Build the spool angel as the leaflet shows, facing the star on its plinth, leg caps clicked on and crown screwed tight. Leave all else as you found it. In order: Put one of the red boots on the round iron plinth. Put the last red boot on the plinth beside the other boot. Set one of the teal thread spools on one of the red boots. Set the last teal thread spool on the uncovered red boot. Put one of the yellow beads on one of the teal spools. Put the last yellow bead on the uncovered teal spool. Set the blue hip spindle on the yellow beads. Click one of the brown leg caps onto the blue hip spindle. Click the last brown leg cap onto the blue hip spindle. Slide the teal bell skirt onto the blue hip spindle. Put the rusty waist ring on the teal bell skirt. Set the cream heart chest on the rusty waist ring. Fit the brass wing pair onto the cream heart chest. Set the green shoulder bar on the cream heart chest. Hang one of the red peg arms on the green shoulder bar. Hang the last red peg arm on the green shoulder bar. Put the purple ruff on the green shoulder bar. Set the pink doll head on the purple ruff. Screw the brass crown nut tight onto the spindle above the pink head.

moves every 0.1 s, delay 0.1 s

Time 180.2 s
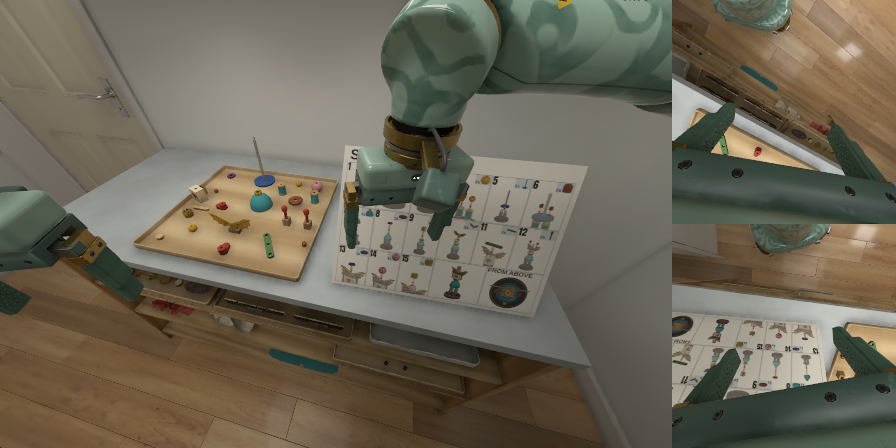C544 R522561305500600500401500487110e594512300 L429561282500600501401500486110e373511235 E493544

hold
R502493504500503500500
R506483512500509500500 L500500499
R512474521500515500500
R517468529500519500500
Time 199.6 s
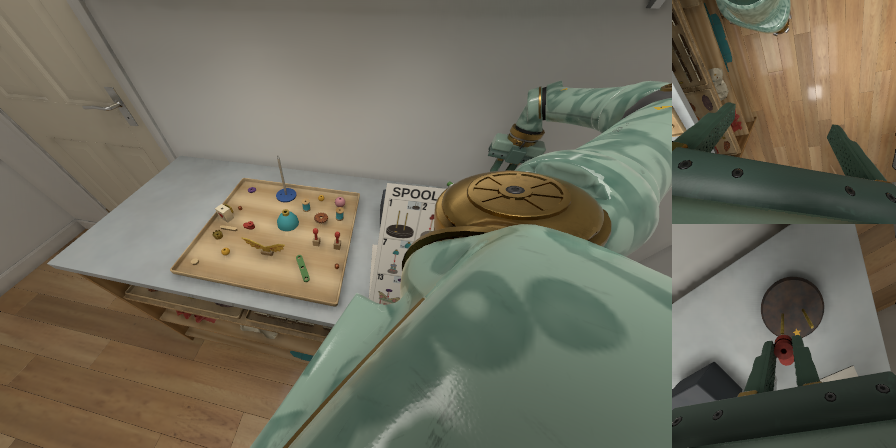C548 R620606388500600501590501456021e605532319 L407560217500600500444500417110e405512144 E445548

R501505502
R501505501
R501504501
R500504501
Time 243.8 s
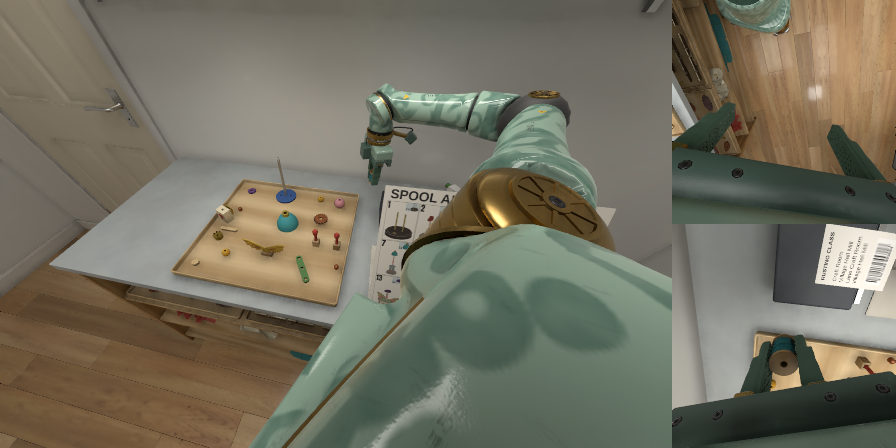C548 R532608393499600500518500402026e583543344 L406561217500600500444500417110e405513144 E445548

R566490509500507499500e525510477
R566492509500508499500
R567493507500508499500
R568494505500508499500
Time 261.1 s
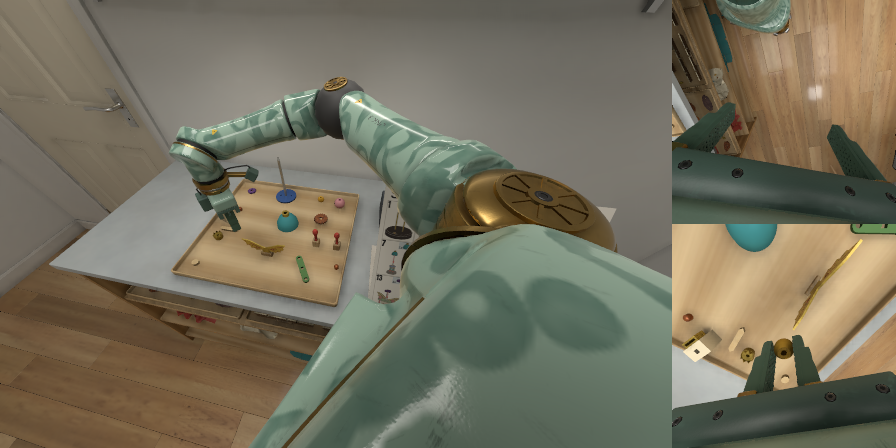C548 R436613350499600500557501418022e504541351 L406561217500600500444500417110e405513144 E445548

R562496527499508499500
R562496527500508499500
R563496527500508499500
R563496527500508499500
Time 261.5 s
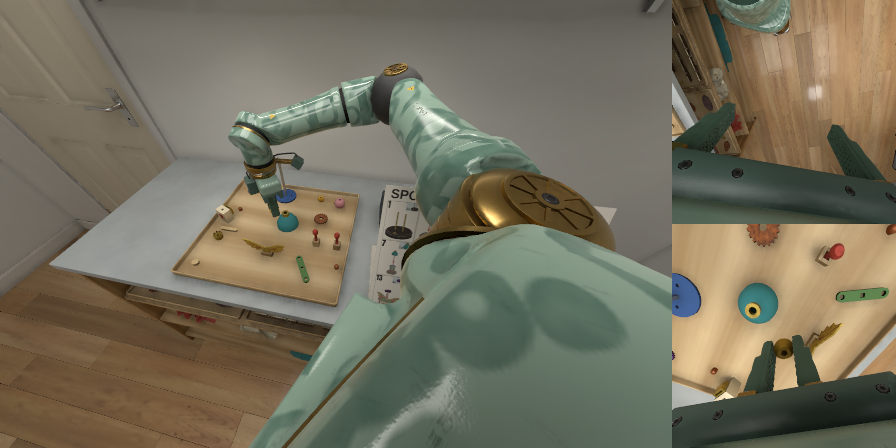C548 R461611362500600500548500412022e529538357 L406561217500600500444501417110e405513144 E445548

R562496526500508499500
R562496527500508499500
R562496527500508500500
R563496526500508500500
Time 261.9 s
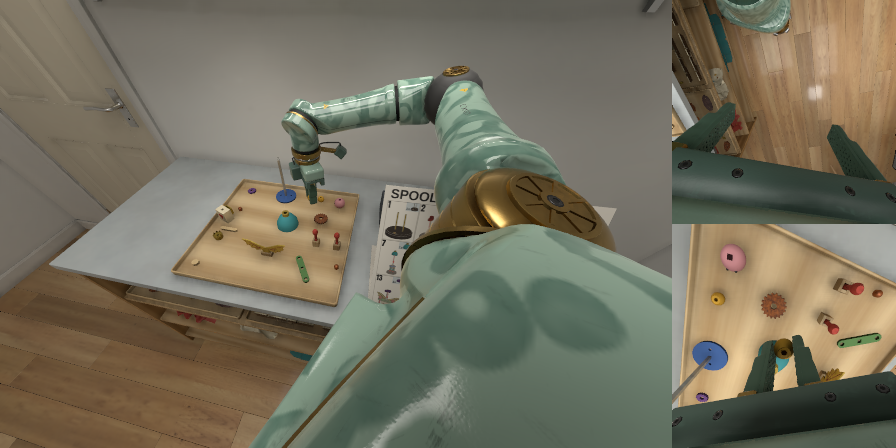C548 R486609373500600500538500407022e553538356 L406561217500600500444500417110e405513144 E445548

R563496525500508499500
R562495524500508499500
R562495524500509499500
R563495523501509499500
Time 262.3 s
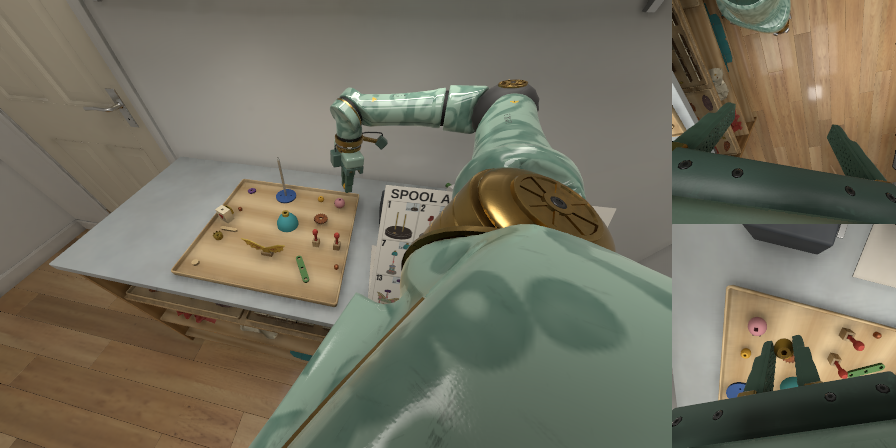C548 R512608383499600500527500404022e573541350 L406561217500600500444500417110e405513144 E445548

R564495522501508499500
R565495520500508499500e528510477
R565495518500508499500
R565494515500508500500
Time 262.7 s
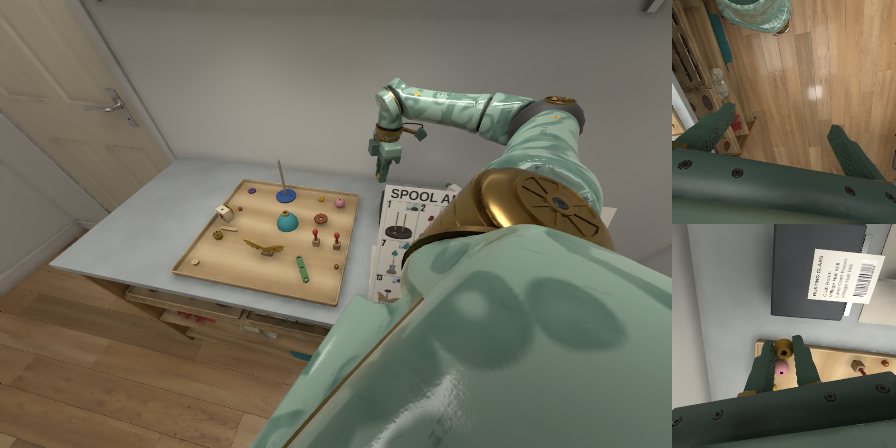C548 R538605392499600500515500401022e587544341 L406561217500600500444500417110e405513144 E445548

R566494513500508499500
R567495509500508499500e517503481
R567497504500508499500e518503480
R567499500501509499500e517503479
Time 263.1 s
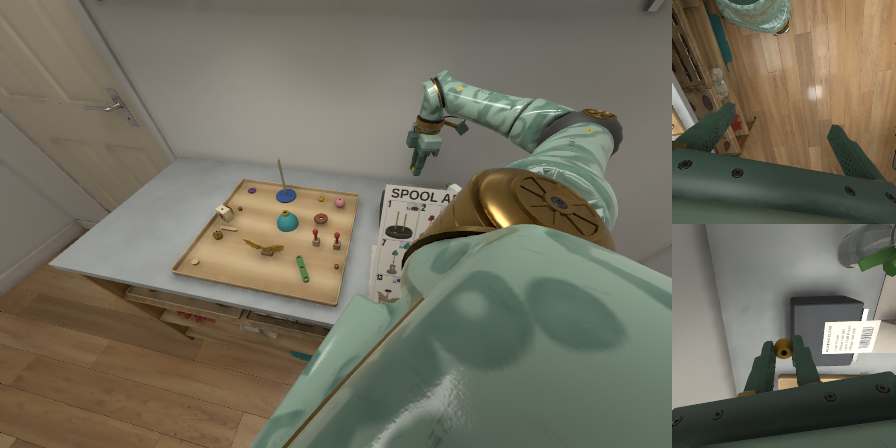C548 R565603397499600500504500400022e595546332 L406560217500600500444500417110e405513144 E445548

R567500496501509499500e515500481
R567502493500508499500e513501482
R566503490500508499500e512501482
R563504488500508500500e510500483
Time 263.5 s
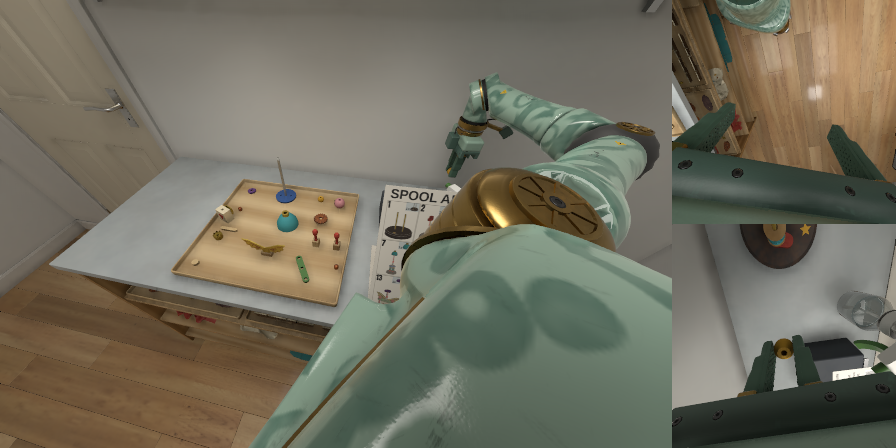C548 R592604396500600500492500400022e602547324 L406561217500600500444500417110e405513144 E445548

R558504487500507500500e507502488
R547504489500506499500e505502492
R533503492500504499500
R518501496
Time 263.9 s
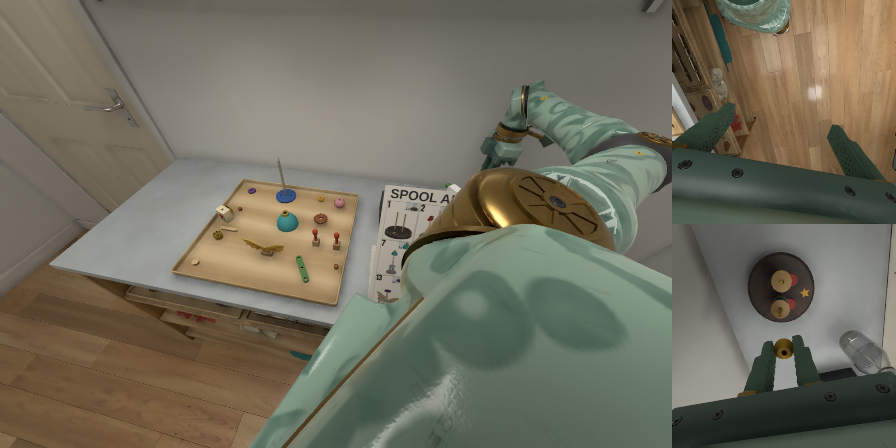C548 R614607391499600500482500402022e605549319 L406562217500600500444500417110e404514144 E445548

R507501498
hold
hold
hold
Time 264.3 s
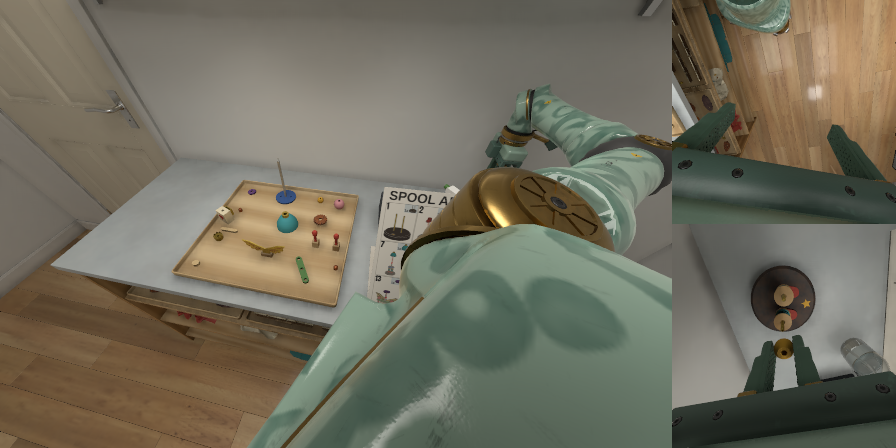C548 R617608391500600500482500402022e605549319 L406562218500600500444500417110e404514145 E445548

hold
R500501500
R501502500
R503504499
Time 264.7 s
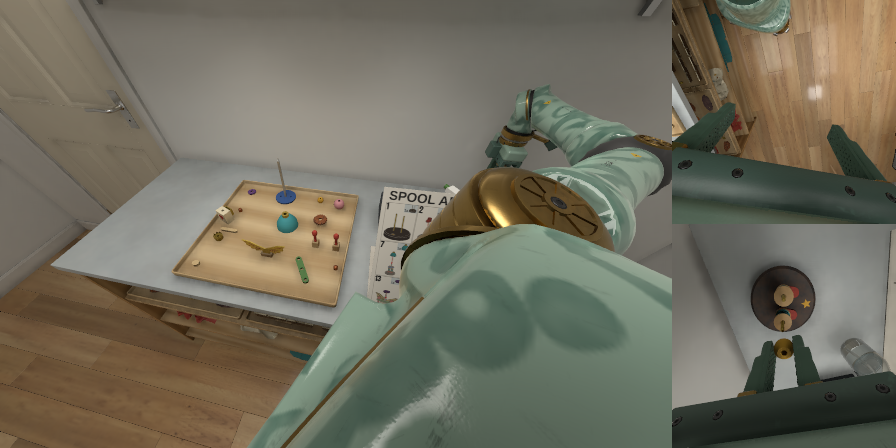C548 R617608391500600500482500402022e605549319 L406562218500600500444500417110e404514145 E445548

R504504499
R503505499
R503504499
R503504499
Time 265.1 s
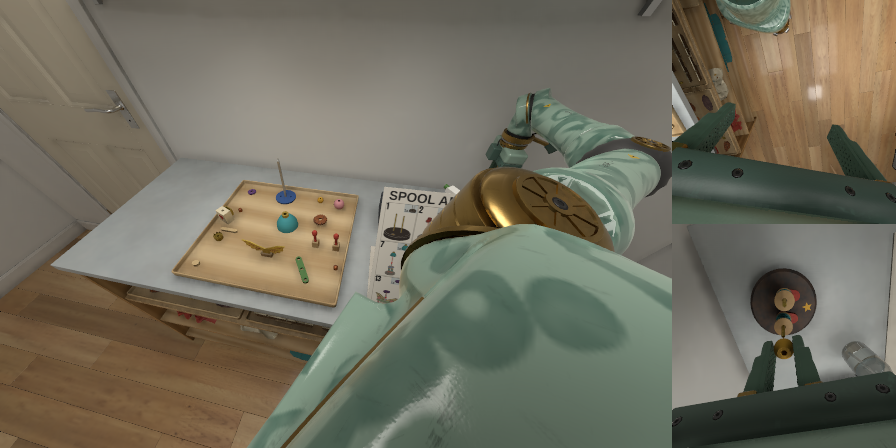C548 R618610390500600500482500402022e604550319 L406562218500600500444500417110e404514145 E445548

R503505499
R502505500
R501505500
R500505500
